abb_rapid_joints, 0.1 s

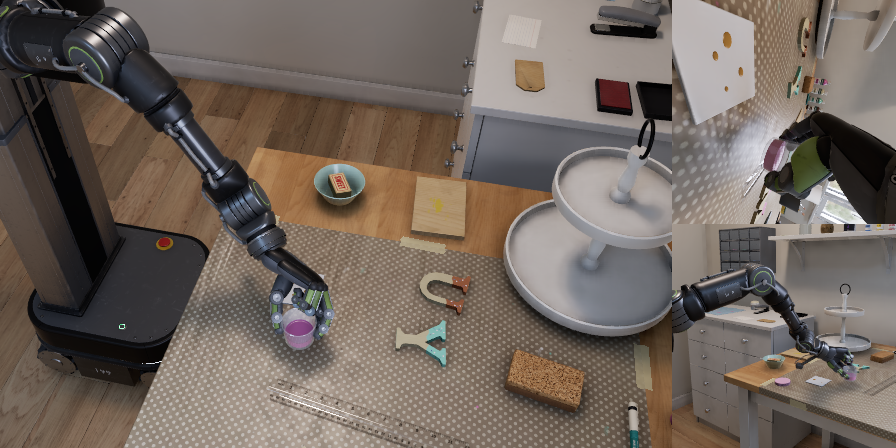R joints 116 20 -3 78 45 30 -102, 610 -413 54, 7 -79 -61, 99 12 -4, 46, tips 16 19 113, 25 81 114, 7 80 114, -12 47 56, -25 45 51. Torso joints 712. Camera 775 -1002 953, -13 67 -73, 98 21 2
MoveAbsJ [116.1,20.2,-3.3,77.7,44.9,30.3,-101.7], vmax, fine, tool0;
g_MoveTo 45.7;
Set_thumb [16.2,19.0,113.2];
Set_index [25.3,81.3,113.6];
Set_middle [7.1,80.4,114.2];
Set_ring [-11.8,47.0,56.3];
Set_little [-25.3,44.6,51.4];
Set_torso [711.6];

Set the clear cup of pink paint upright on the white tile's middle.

MoveAbsJ [122.1,19.4,-0.7,88.4,40.1,35.3,-99.6], vmax, fine, tool0;
g_MoveTo 30.6;
Set_thumb [16.4,27.0,112.3];
Set_index [25.3,80.0,113.7];
Set_middle [6.9,73.6,113.2];
Set_ring [-11.8,46.9,56.2];
Set_little [-25.2,45.0,51.1];
